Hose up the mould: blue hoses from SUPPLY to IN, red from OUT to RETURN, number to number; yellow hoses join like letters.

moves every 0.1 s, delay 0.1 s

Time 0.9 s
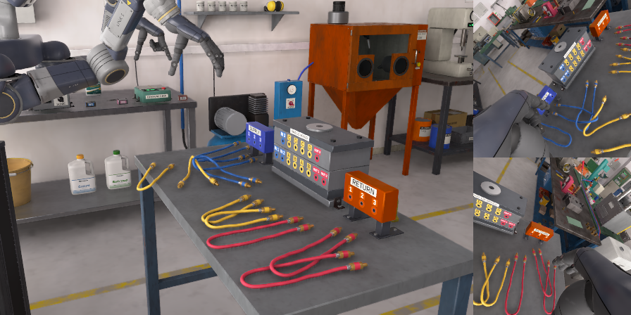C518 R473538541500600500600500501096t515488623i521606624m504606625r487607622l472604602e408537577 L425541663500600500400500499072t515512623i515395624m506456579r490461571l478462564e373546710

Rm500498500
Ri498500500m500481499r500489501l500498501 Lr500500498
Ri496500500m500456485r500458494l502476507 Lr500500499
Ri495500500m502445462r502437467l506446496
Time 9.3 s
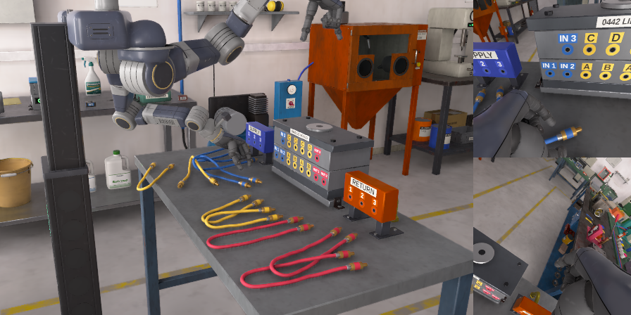C518 R558519579500600500592500540072t515488623i515606624m506543574r490540566l479539560e489524584 L506632638540586468438500422019t515477625i515429625m506457574r490459566l479461560e398594669

L499499499
L500500499
L503504499
L507509500
L512517499
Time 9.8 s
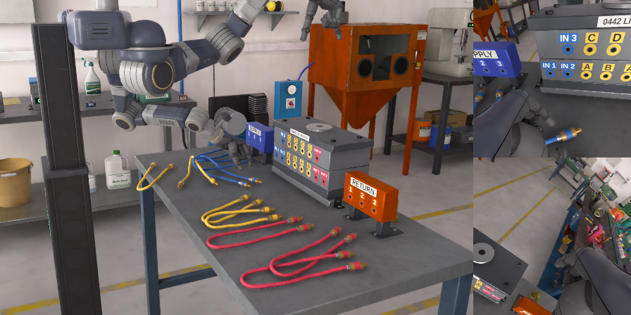C518 R557519579500600500592500540072t515488623i515606624m506543574r490540566l479539560e489524584 L507633638541585468438500422019t515477625i515429625m506457574r490459566l479461560e398595668

L515522499
L511521499e512504495
L505518499
L501512500
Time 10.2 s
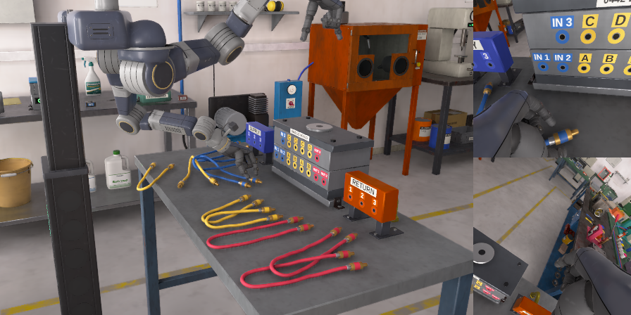C518 R558519579500600500592500540072t515488623i515606624m506543574r490540566l479539560e489524584 L512642638541586468438500422019t515477625i515429625m506457574r490459566l479461560e402597665

L499507499
L499503499
L499502499500500501500
hold
